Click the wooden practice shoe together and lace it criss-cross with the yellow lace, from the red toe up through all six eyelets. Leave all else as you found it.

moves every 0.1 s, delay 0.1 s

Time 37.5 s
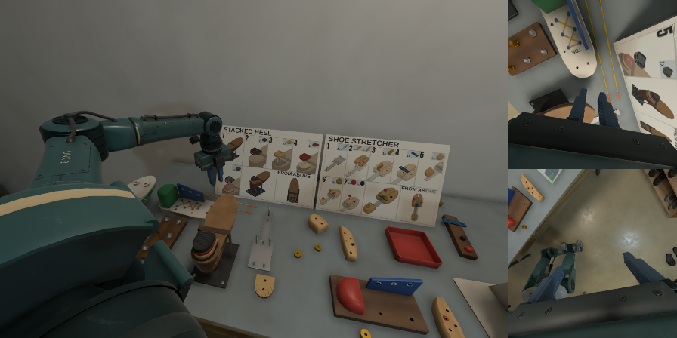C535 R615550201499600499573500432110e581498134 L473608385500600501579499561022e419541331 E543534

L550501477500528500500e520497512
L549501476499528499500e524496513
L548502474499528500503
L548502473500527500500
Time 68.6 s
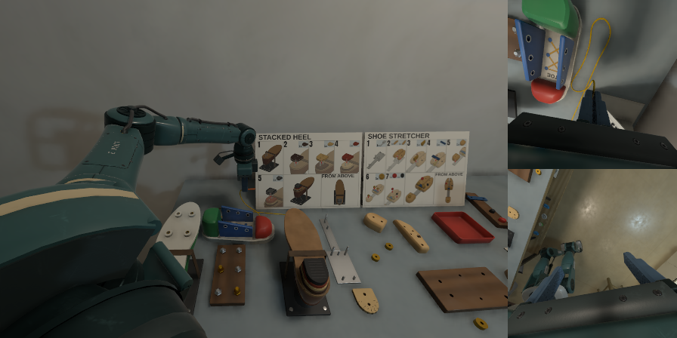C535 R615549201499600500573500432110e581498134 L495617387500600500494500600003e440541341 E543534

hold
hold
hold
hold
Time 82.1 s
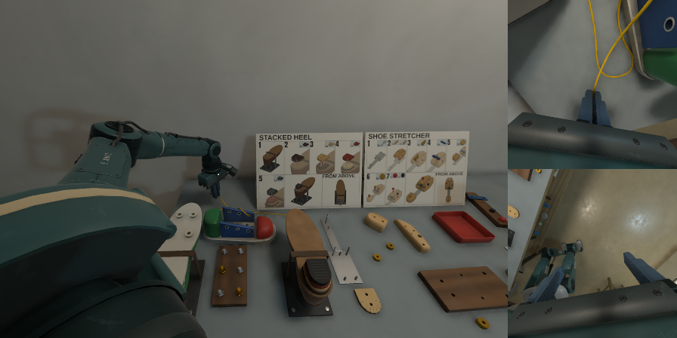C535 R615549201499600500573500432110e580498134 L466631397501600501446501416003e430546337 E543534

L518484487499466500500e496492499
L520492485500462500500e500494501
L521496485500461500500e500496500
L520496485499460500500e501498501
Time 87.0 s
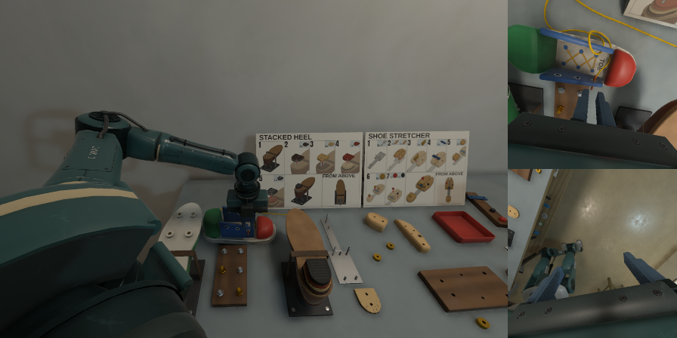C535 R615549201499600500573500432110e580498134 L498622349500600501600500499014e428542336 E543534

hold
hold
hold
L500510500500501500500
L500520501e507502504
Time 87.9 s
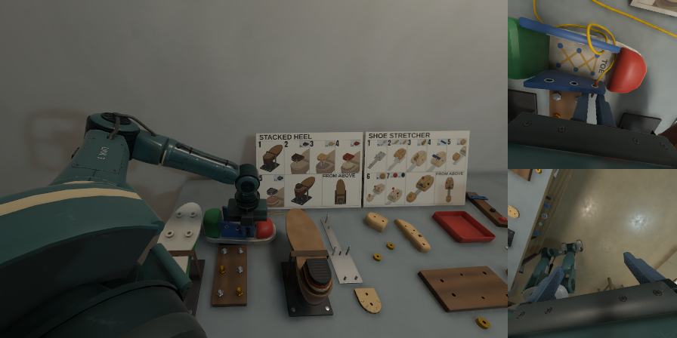C535 R615549201499600500573500432110e580498134 L498631349500600500600500499014e431543338 E543534

hold
L500500500500500500486
hold
hold
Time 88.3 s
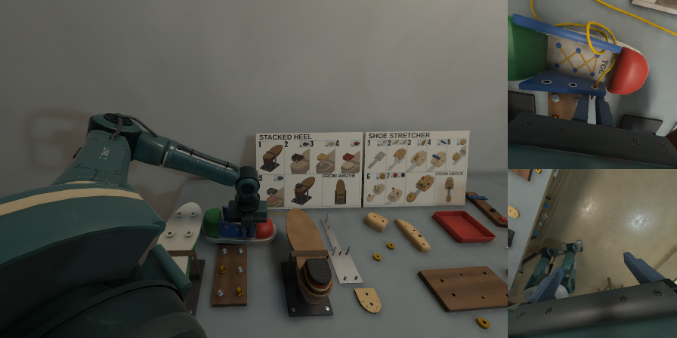C535 R615549201499600500573500432110e580498134 L499632349500600500600500499005e432543338 E543534

hold
L500500499
L500500496
L500499492
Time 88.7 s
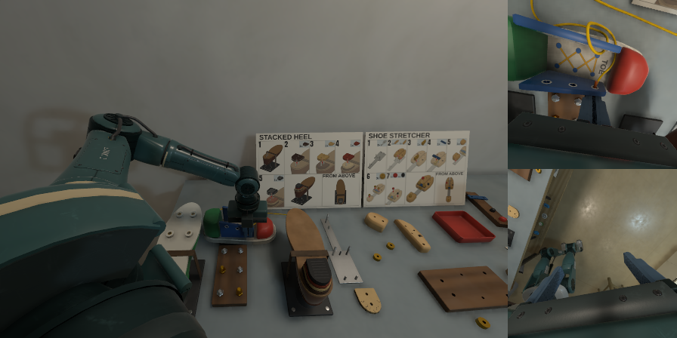C535 R615549201499600500573500432110e580498134 L499632348500600500600500499003e432543338 E543534

L499498487
L501499480
L506501470500498500500
L511503460500496500500
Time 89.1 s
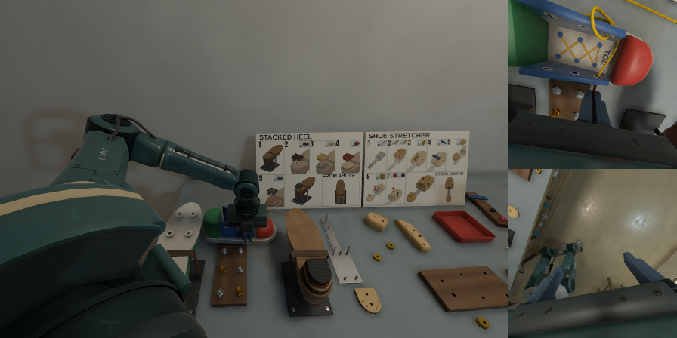C535 R615549201499600500573500432110e580498134 L499631343501600501600499499003e431543338 E543534

L515506455500495500500
L517509454500494500500e528507510
L515512455500495500500e532508510
L512515455499496499500e530511508
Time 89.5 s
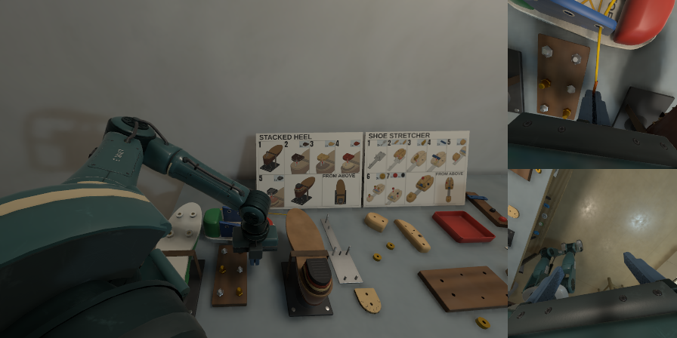C535 R615549201499600500573500432110e580498134 L505634324500600501600500506003e439546341 E543534

L509517455499496499500
L507517456500497500500
L505513461
L504509466
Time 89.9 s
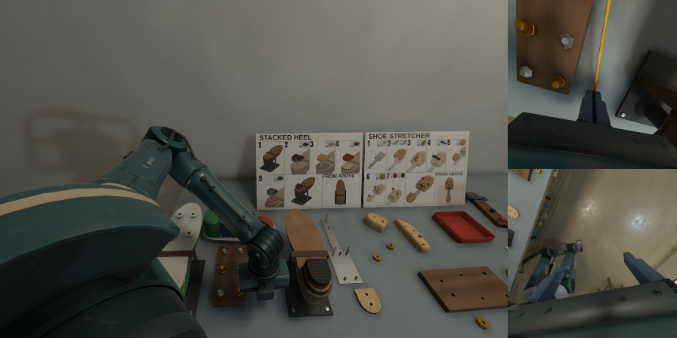C535 R615549201499600500573500432110e580498134 L509642304500600501599499511003e453553343 E543534

L504505473
L503503480500500500515
L501501489
hold
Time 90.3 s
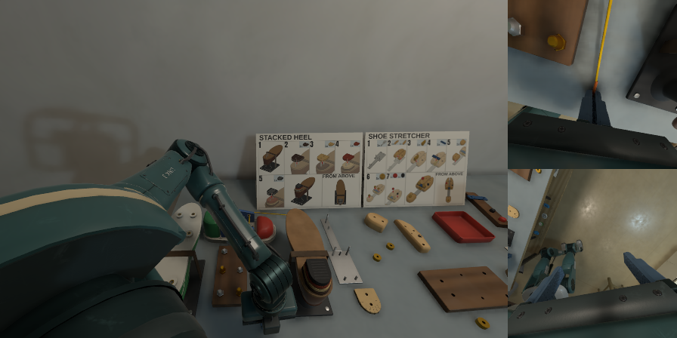C535 R615549201499600500573500432110e580498134 L510644292501600501599499512005e463560343 E543534

L500500500
L500499501
L500495503
L499489508500500500510e493488503
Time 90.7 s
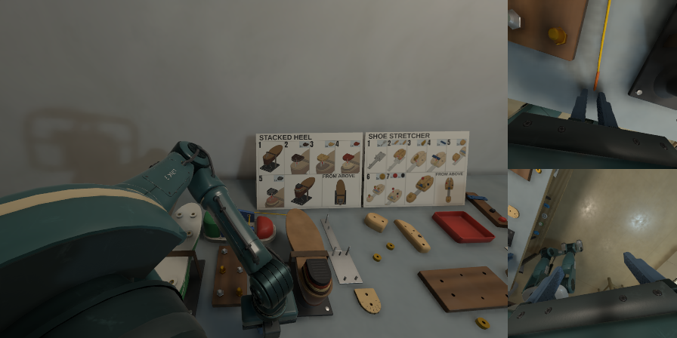C535 R615549201499600500573500432110e580498134 L510644291500600501599499512018e463561343 E543534

L497488521e483482503
L496491531e474482502
L497495523e481488501
Le495496500
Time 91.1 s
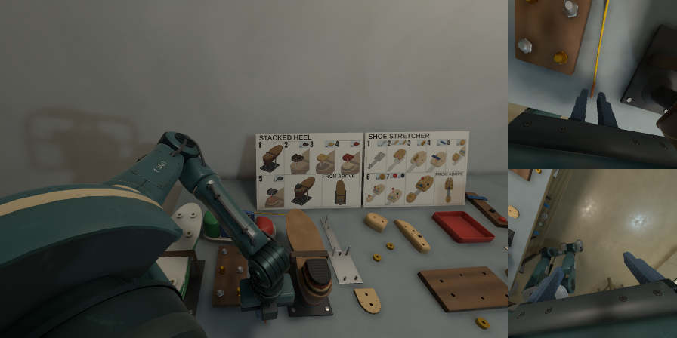C535 R615550201499600500573500432110e580498134 L509640300501600501599499512018e456555344 E543534

L500500501500500500500
hold
hold
hold
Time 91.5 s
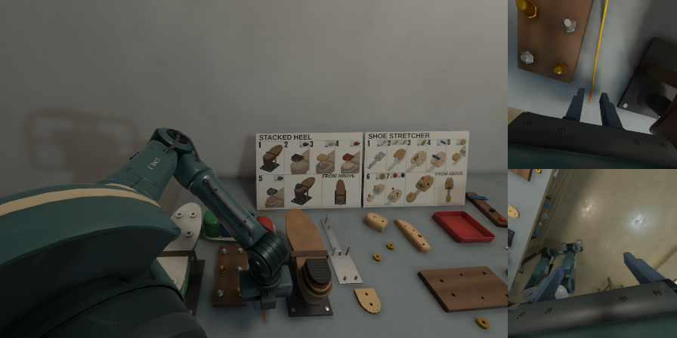C535 R615549201499600500573500432110e580498134 L509639302501600500599499512028e454553344 E543534

L500506501500497500500
L499511503500495500500
L499513502
L499512501
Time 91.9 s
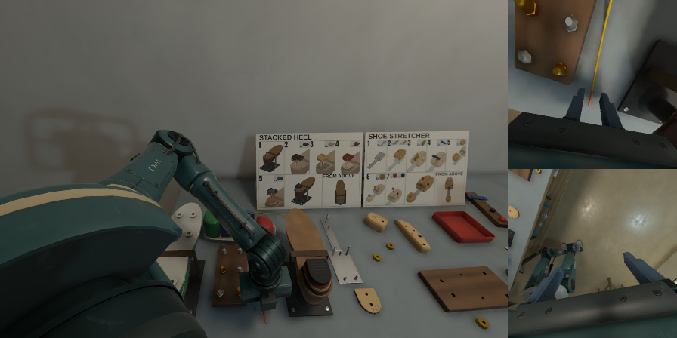C535 R615549201499600500573500432110e580498134 L509642302501600500599499516028e454555343 E543534

L500507500
L500502500500500500472
hold
L500500500
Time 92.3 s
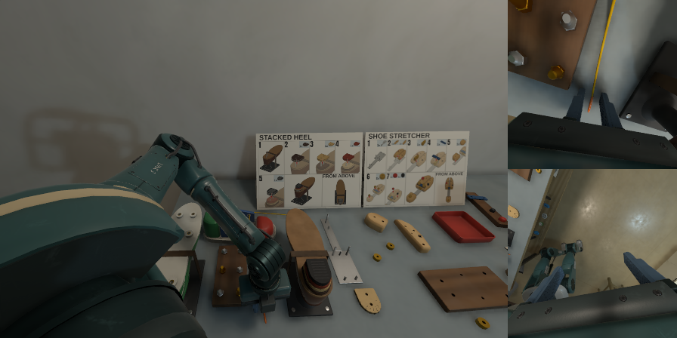C535 R615549201499600500573500432110e580498134 L509645303501600500599499516023e455556343 E543534

hold
hold
hold
L500498500
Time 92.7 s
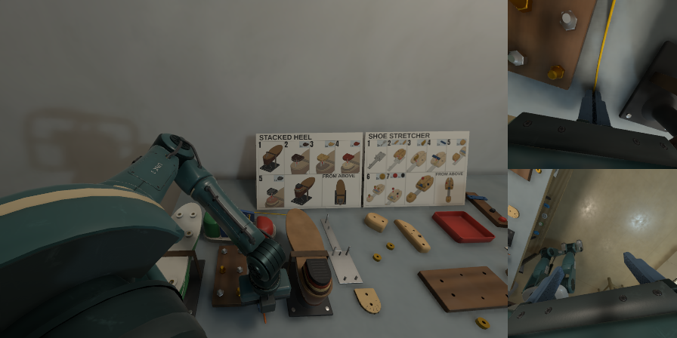C535 R615549201499600500573500432110e580498134 L509645303501600500599499516003e455556343 E543534

L501490499
L502478498
L503463496e497481503
L505451495e500474503
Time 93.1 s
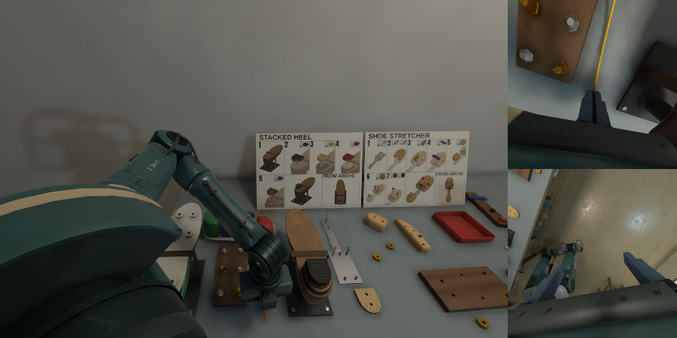C535 R615549201499600500573500432110e580498134 L509638302501600500599499516003e454554343 E543534

L507447494500502500500e503473502
L509447493500503500500
L511449494500505501500
L513451494500506501500
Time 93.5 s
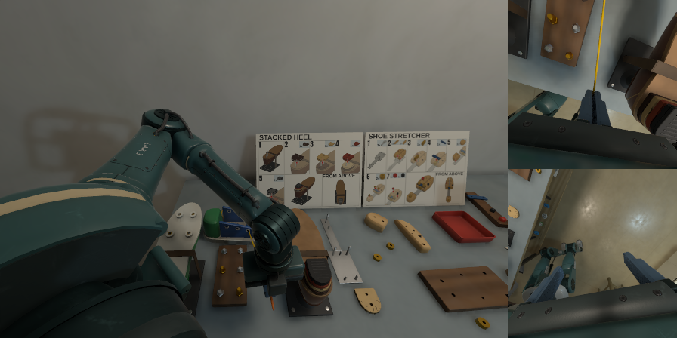C535 R615549201499600500573500432110e580498134 L512615299501600501599499513003e454543344 E543534

L515451493500506500500
L515451493500507500500e515471498
L515451494499507500500e514471496
L516451494499506500500e513471495
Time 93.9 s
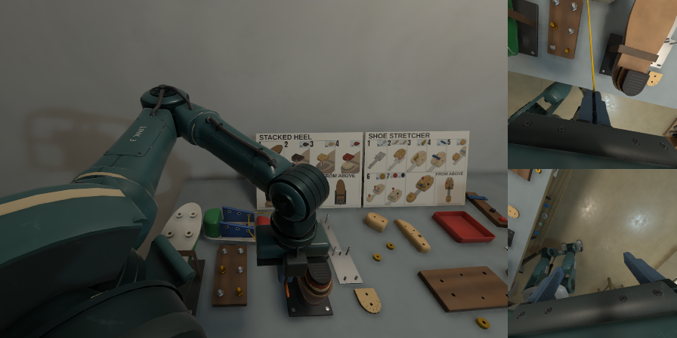C535 R615549201499600499573500432110e580498134 L518594296501600501600499503003e460532344 E543534

L515452494500506500500e513474495
L513455495500507500500
L507471500500511501500
L499489507500516501500
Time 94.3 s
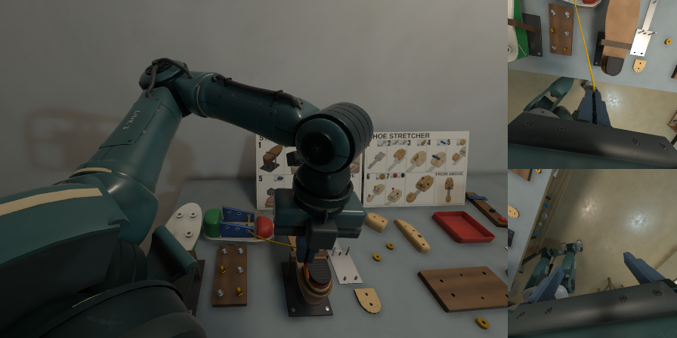C535 R615549201499600500573500432110e580498135 L524573294501600501599500490003e465520342 E543534

L490506516499525500500
L483517524499534500500
L479522528500540500500
L478522529501542500500
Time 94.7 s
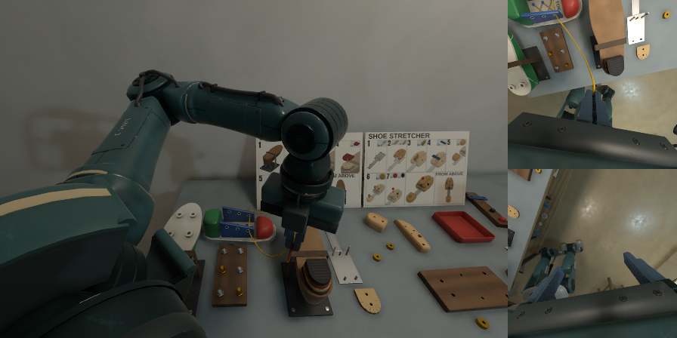C535 R615549201499600500573500432110e580498134 L519578302500600500588499452003e457526343 E543534

L478522529501543500500e462518494
L478523529500543500500e462515491
L479523529500542500500
L479522529501542500500
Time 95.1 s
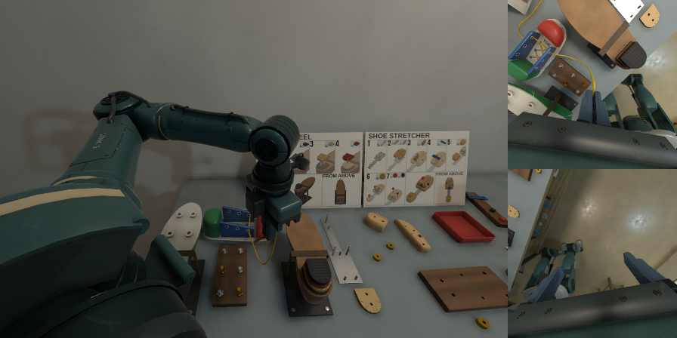C535 R615549201499600500573500432110e580498134 L509587315501600500542499409003e440534341 E543534

L479522528501543500500
L480521527500543500500
L482520526500543500500
L484520525501543500500
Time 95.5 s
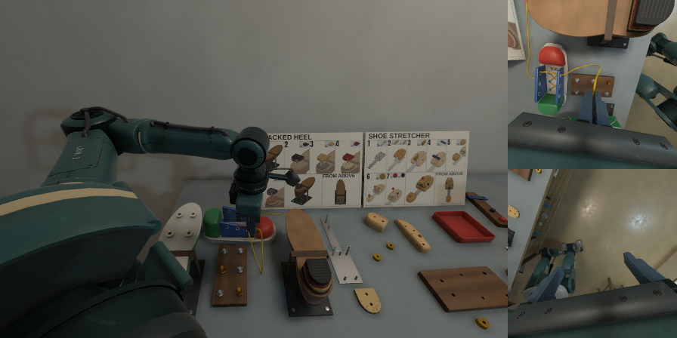C535 R615549201499600500573500432110e580498134 L500597327501600500480500402003e426540335 E543534

L486520523501542500500
L487519522500542500500
L487518522500543500500
L487518523500543500500
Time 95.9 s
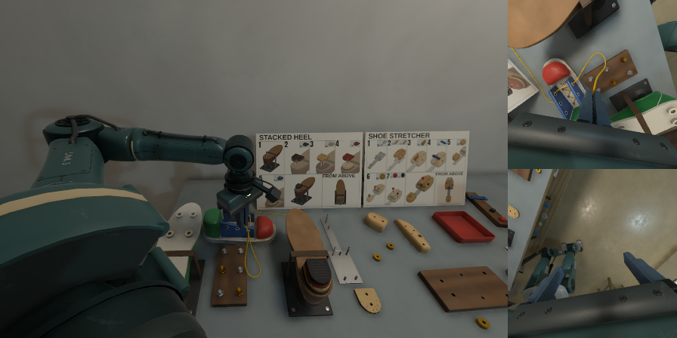C535 R615549201499600500573500432110e580498134 L494606339501600500420500440003e419543331 E543534

L487519523500542500500
L488520523501540500500
L493521526501532499500
L498522528500521500500e509500508
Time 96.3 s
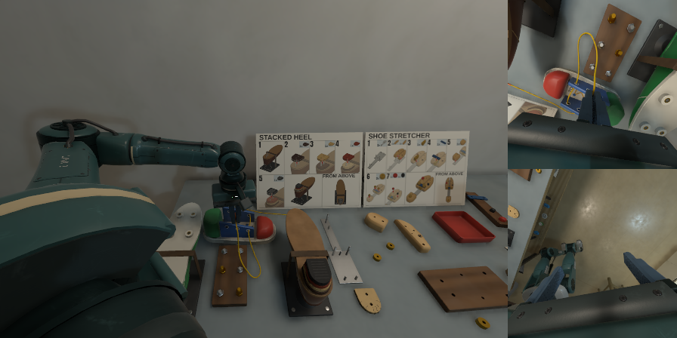C535 R615549201499600500573500432110e580498134 L489614348500600500401500488003e417544330 E543534

L502520525500510500500
L504514519
L502508510
L501502503501500500500
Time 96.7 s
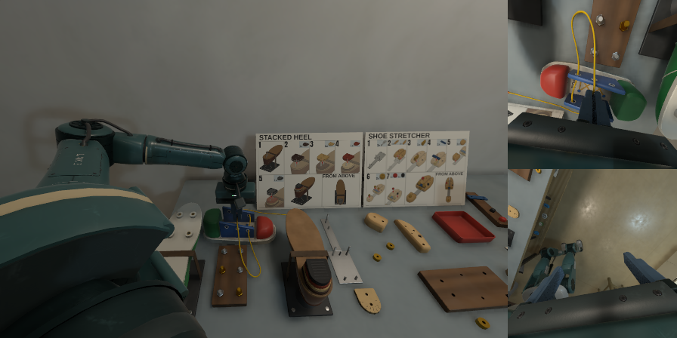C535 R615549201499600500573500432110e580498134 L490622357501600500400501501003e421544332 E543534

hold
hold
L500505501500501500500
L500510502
